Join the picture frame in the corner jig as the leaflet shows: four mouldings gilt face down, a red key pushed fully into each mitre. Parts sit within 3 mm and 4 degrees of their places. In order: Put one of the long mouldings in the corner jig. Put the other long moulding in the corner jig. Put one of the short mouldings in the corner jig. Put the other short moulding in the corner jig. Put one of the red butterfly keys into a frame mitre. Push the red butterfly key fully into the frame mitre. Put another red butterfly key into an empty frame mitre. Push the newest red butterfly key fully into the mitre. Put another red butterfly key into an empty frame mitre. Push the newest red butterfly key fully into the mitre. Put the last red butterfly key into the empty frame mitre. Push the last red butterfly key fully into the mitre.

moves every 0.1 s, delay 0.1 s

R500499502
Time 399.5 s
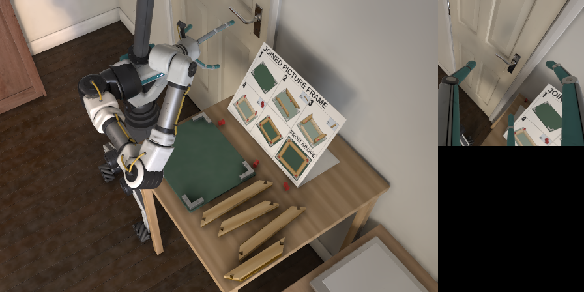C554 R496795580549541577582508444175t500404700i583548700m417548700e443829466

R500497502
R499492503499500500500e496496502
R499484505e492489505
R498476506e488481508
R498469506499500499500e486477509
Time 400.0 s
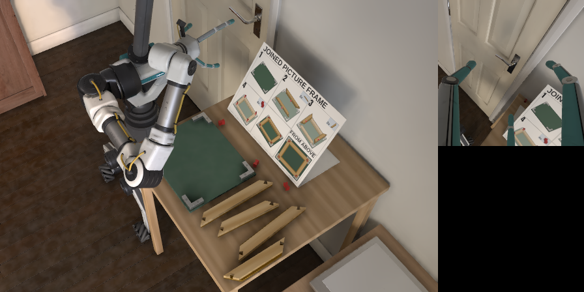C554 R496792581549541577583507444175t500404700i583548700m417548700e442825468

R499464503e487473509
R501467501e488476509
R501470501e488478508
R501474501e488482508
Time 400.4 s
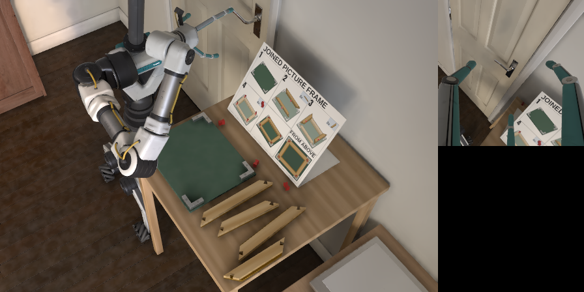C554 R495781582549541577583506444175t500404700i583548700m417548700e438815471

R500474501e488481508
R501475501e488482508
R501473501e489480508
R501474501e489481508
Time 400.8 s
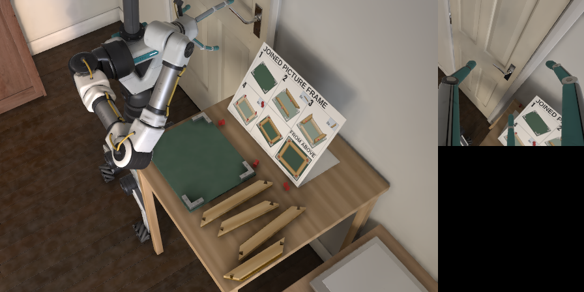C554 R495773581549541577583506444175t500404700i583548700m417548700e436810473

R501472501e489479508
R502472500500500501500e489479508
R502471500e489478508
R502474499e489481507
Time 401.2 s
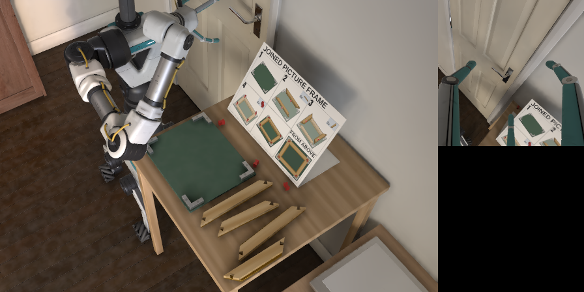C554 R496763581549541577583507444175t500404700i583548700m417548700e432800477

R502479499501500500500e488485506
R502487499e491493504
Re495498502
hold
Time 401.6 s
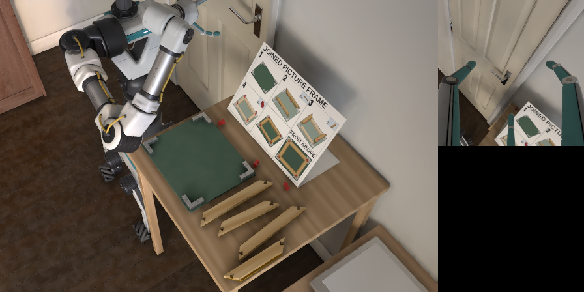C554 R496757580549541577583507444175t500404700i583548700m417548700e430797478

hold
hold
hold
hold
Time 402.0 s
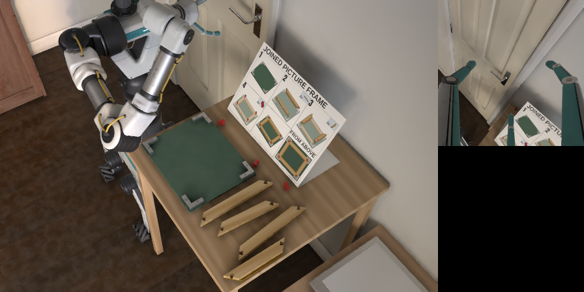C554 R496757580549540577583507444175t500404700i583548700m417548700e429796479

R501499501499501500500t500503500i498499500m502499500
R501499500498501500500t500508500i493496500m507496500
R501499497495503499500t500512500i490494500m510494500
R502499493491506497500t500511500i490495500m510495500
